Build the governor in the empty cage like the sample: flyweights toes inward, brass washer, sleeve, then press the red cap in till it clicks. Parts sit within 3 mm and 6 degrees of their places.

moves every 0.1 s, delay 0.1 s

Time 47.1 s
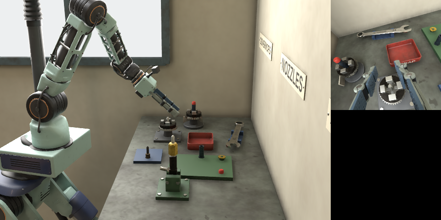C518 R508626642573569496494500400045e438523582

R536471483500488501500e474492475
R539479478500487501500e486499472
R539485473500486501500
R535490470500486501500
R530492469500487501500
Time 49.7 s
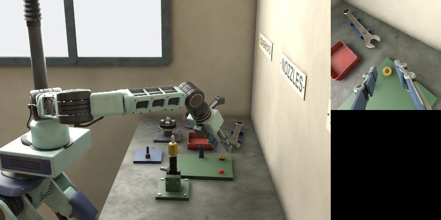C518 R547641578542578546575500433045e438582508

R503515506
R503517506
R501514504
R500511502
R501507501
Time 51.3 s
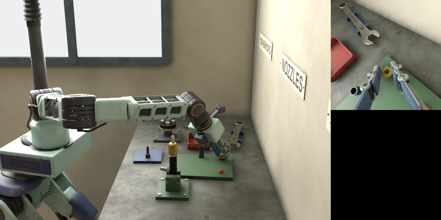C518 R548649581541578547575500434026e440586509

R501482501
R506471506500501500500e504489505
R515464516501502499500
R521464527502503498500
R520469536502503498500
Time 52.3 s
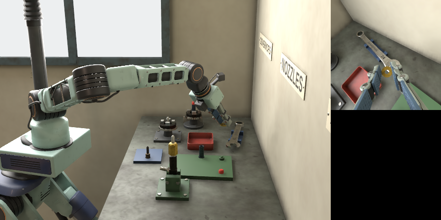C518 R550626605547576545569500428026e447567521

R456499534500503502500
R455500533500502502500
R455501532499502501500e485467520
R455501530e485468523
R454502530500500502500e484469525
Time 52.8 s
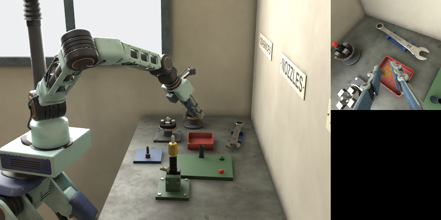C518 R526626624549577541565499424026e439546531

R453503528500500502500e483471526
R454505526
R460507519500500501500
R469509510
R481507504
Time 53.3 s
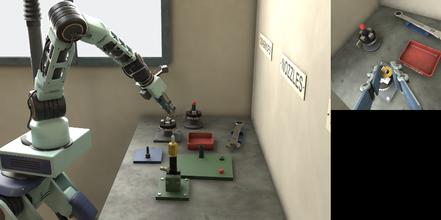C518 R502628639549577540564499423026e428529546

R492503501500499501500
hold
hold
hold
hold
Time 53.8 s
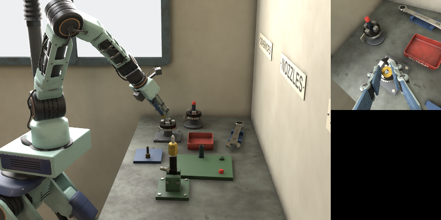C518 R497630640547578541565500424026e426527548

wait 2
R505500504
R509501507
R508501507499500500500
R505500505
R503502503
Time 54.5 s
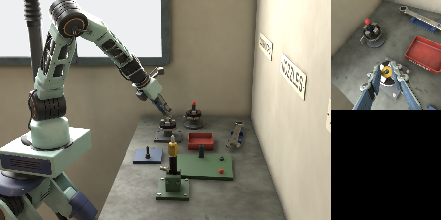C518 R500630642547578540565500424026e429527550

R501505501
R500507500
R499507500
R500507500
R500507500
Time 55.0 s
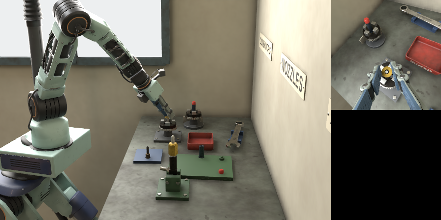C518 R501632643548578540565500424026e431527553

hold
hold
hold
R501500500500500500511
hold
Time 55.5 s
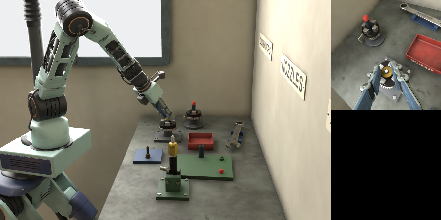C518 R501634643548578540565500424026e432527553

R500500500
hold
hold
hold
R501489498500501500500
R504479494500503500500
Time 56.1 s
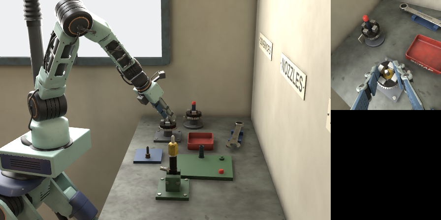C518 R501634643548578540565500424037e432527553

R513482481501507499500
R524491466502512498500
R528496456502516497500
R526499452502518497500e482492504
R524500452501518497500e489497500
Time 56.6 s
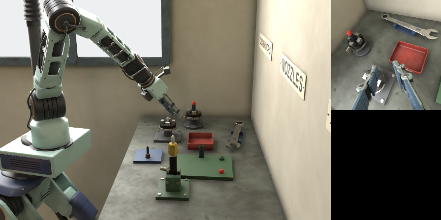C518 R509627629556576533551500414037e423524551

R523501453501518496500e496502493
R522504452501519496500e503508484
R521508453501518496500
R519514454501517496500
R516517458500515496500
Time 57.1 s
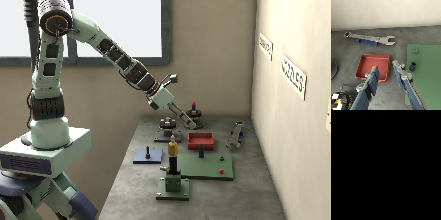C518 R521629603568572514520500402037e421527545

R511517467500512497500
R506514478500508498500
R502509489
R501503497
hold
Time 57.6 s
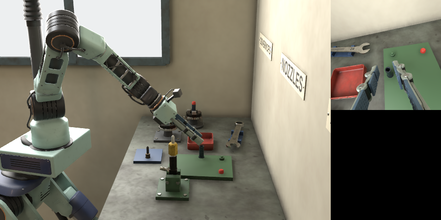C518 R526637587573568501501501400037e428536535

hold
hold
R505506500
R509513499
R508515499
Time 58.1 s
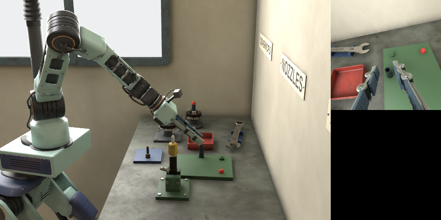C518 R527638587573568501501500400037e429536535

R504513500499500499500
R502510500
R501507500
R500503499
hold
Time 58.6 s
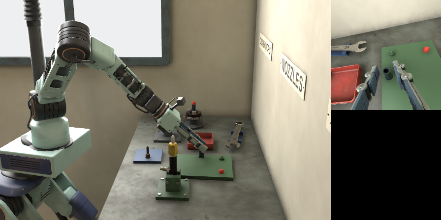C518 R530644587574568500501499400037e436543532

hold
R500500501500500500463
hold
hold
hold
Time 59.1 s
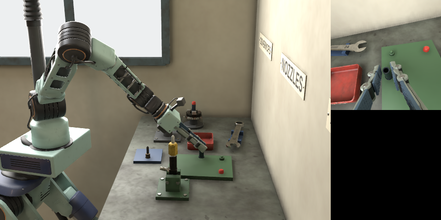C518 R530644587574568500501499400018e436543532

hold
hold
R500494500
R500484500
R501472504500501500500
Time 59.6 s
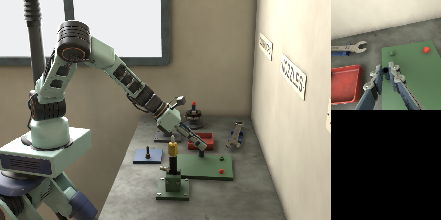C518 R530643587574568500501499400016e435542532

R504463512e480472524
R504461523500501499500
R502465532
R495472539500501499500
R484481542500501500500
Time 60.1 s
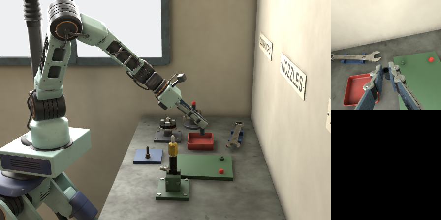C518 R531624598574567499500499400016e427529546

R475489542
R470494540501501501500e498490522
R468497539e499492522
R467499538e498492524
R466500539500500501500e498493527
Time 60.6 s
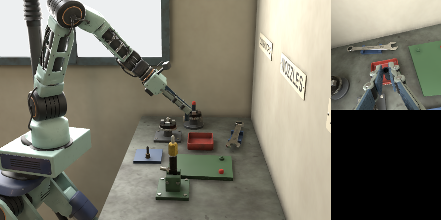C518 R516619621574568498498500400016e426522560

R465501538e498494528
R465502536e498495527
R466504533e499496527
R470506526e500497523
R477508516500500501500e501499516
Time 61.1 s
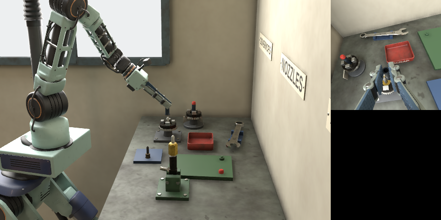C518 R498620641573568498498500400016e424518575

R486507507
hold
hold
hold
R500500501
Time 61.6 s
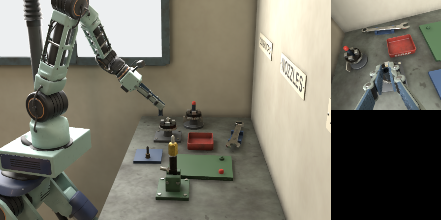C518 R493623644573569498497500400016e425518580

hold
hold
hold
R507500500
R513501500
R514501499500500499500
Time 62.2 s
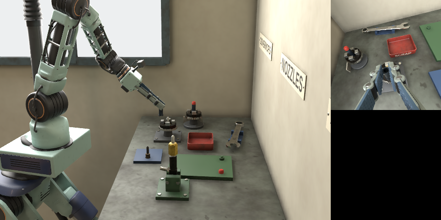C518 R494622644573568498497500400016e426518580

R512501499
R509500500
R506501500
R503502500
R501505500
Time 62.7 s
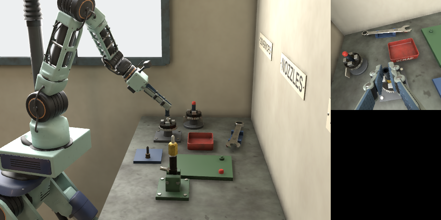C518 R500623644573568498497500400016e430520580

R500507500
R500508500
R500510500
R500513500
R500513501
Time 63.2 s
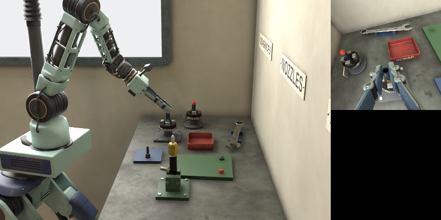C518 R500627643574568498497500400016e434521581

R499512501
R499509500
R500506500
hold
hold
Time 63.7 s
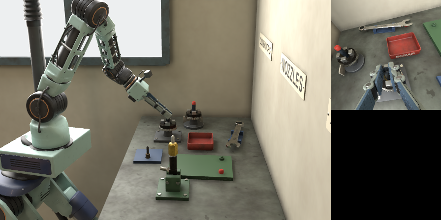C518 R500633644574568498497500400016e440524582

R500500500500500500521
hold
hold
R500500500
hold
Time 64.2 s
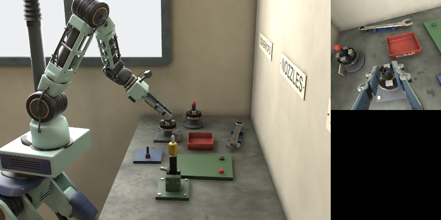C518 R500633644574568498497500400037e440524582

hold
R500490500
R502479498e478490492
R509476487e471487485
R518480474e467488482
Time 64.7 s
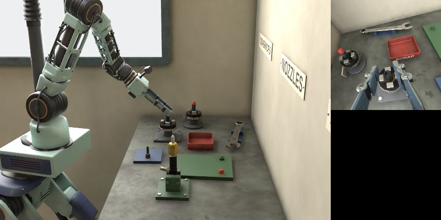C518 R500627643574568498497500400037e435522581

R524487464500500501500e472491480
R526495459e482496479
R526500457e489500479
R525501455
R524500454500502500500
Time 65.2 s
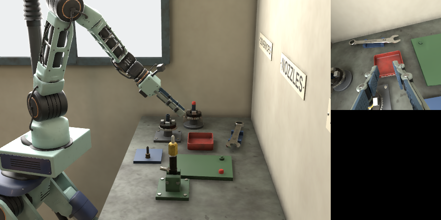C518 R513623622573568498497500400037e423518570

R523500454500503500500
R523500454500504499500
R522500454500504499500
R521502455500504499500e502508478
R521505454499504499500e506511476
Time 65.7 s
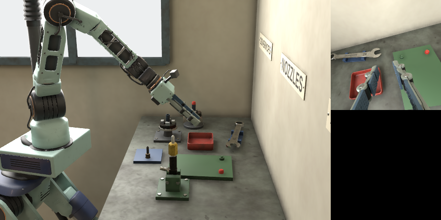C518 R525623597573568494492500400037e420520559

R521509453499505499500e508513475
R519512455500504499500e510514474
R517517456500504499500e511517472
R515521457500504500500e513521470
R514524461500504499500e513524470
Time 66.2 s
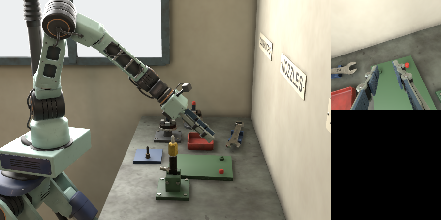C518 R535630572573567489485500401037e424528545

R511525464500504499500e513525471
R508522473
R505516482
R502508492
R500502497500501500500
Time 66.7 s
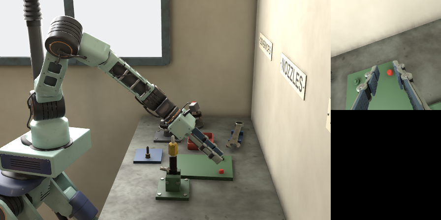C518 R540641556573567486481500402037e429539531

hold
R500500501
hold
hold
hold
R504508499
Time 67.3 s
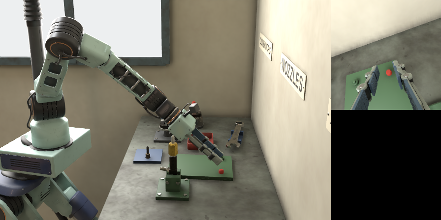C518 R540641556573567485480500402037e430540531

R508516498
R509518498
R505516499499500499500
R502512499
R500508500500500500500
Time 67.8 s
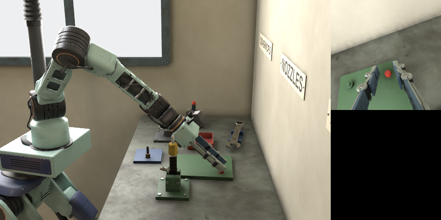C518 R543648556573567485480500402037e435547527

R500504500
hold
hold
hold
R500499500500500500463
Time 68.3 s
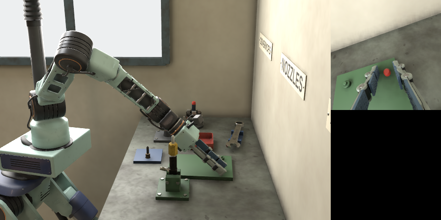C518 R543650555573567485480500402037e436549526

hold
R500500500
hold
hold
hold
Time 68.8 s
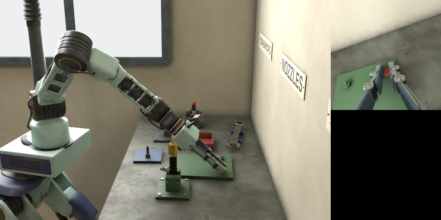C518 R543650555573567485480500402016e436548526

R500494500
R500483501
R502471506
R506462514
R509458523500500499500
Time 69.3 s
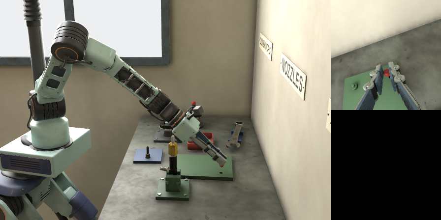C518 R544641557573567485480500402016e433542530

R511459530499500498500e496477530
R508465537e499483527
R500472544e500485527
R492478547
R485485548500498500500
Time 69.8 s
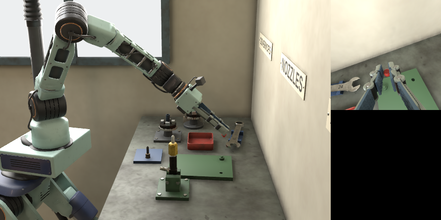C518 R547622577574565484480499402016e432530546

R480492548500497500500
R477496547500497500500
R474498547501497500500e499493517
R472500546501496501500
R470501544500496501500
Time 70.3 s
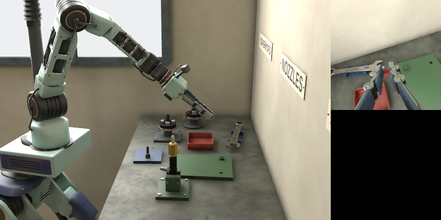C518 R535619603575565488485500401016e431524559

R469502542500496501500
R466503541500497501500e498495517
R464504539500497501500e498496516
R462505537500496501500e497495517
R460505536500496501500e496495518
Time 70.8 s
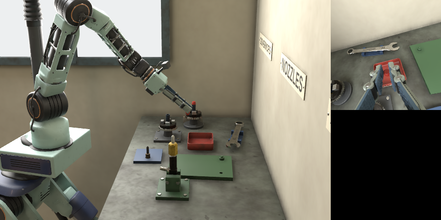C518 R517620626575566493491500400016e429521569

R459506533500497501500e496496518
R460507529500497501500e496497517
R464506523501497501500e498497514
R472505517e499498511
R484503510500499501500
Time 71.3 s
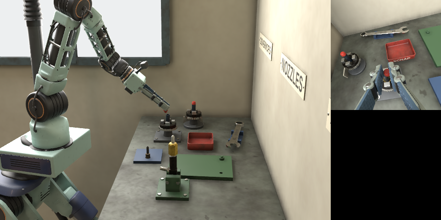C518 R496623642575566498497500400016e427519578

R494502505
R499501501
hold
hold
hold
R509502500500500499500
